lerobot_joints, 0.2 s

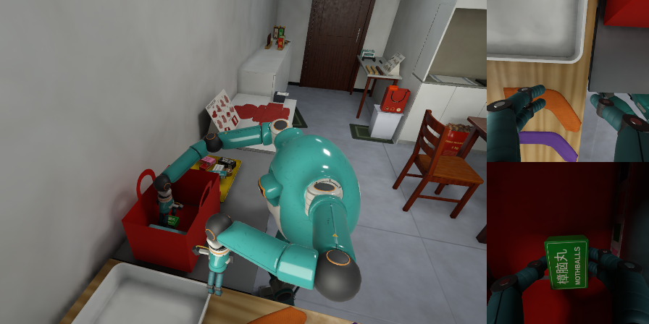R joints 91 31 -84 55 90 -74 -23, 593 -109 49, -1 0 -100, 40 92 0, 50, tips 0 -34 145, 12 33 147, -12 33 147. L joints 105 95 -89 124 -78 78 -65, 385 322 230, 0 0 -100, -40 -92 0, 68, tips 0 43 146, 12 -42 147, -12 -42 147. Torso joints 457. Base. Camera 410 779 986, -15 -81 -57, -99 16 3
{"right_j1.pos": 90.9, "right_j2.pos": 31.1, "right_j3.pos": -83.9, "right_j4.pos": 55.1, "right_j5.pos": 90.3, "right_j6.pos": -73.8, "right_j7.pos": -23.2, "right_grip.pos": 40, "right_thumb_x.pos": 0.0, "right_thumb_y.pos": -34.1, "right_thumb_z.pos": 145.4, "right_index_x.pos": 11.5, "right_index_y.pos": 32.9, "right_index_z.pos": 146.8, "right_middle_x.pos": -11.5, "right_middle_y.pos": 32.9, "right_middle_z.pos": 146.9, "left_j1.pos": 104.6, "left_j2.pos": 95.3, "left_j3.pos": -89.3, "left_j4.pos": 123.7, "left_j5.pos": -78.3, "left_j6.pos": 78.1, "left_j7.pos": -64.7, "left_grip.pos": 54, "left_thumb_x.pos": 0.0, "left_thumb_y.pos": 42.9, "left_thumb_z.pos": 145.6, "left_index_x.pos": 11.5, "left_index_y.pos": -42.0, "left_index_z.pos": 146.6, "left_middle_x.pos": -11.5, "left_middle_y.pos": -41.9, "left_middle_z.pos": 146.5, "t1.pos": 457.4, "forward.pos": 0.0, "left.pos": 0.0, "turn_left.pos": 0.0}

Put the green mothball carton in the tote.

{"right_j1.pos": 89.4, "right_j2.pos": 28.1, "right_j3.pos": -83.9, "right_j4.pos": 50.5, "right_j5.pos": 89.4, "right_j6.pos": -72.1, "right_j7.pos": -25.1, "right_grip.pos": 28, "right_thumb_x.pos": 0.0, "right_thumb_y.pos": -24.0, "right_thumb_z.pos": 143.4, "right_index_x.pos": 11.5, "right_index_y.pos": 24.5, "right_index_z.pos": 145.6, "right_middle_x.pos": -11.5, "right_middle_y.pos": 24.5, "right_middle_z.pos": 145.6, "left_j1.pos": 104.6, "left_j2.pos": 95.4, "left_j3.pos": -89.2, "left_j4.pos": 123.7, "left_j5.pos": -78.3, "left_j6.pos": 78.1, "left_j7.pos": -64.7, "left_grip.pos": 54, "left_thumb_x.pos": 0.0, "left_thumb_y.pos": 43.4, "left_thumb_z.pos": 145.2, "left_index_x.pos": 11.5, "left_index_y.pos": -41.9, "left_index_z.pos": 146.6, "left_middle_x.pos": -11.5, "left_middle_y.pos": -41.9, "left_middle_z.pos": 146.5, "t1.pos": 457.4, "forward.pos": -0.1, "left.pos": -0.1, "turn_left.pos": 0.0}
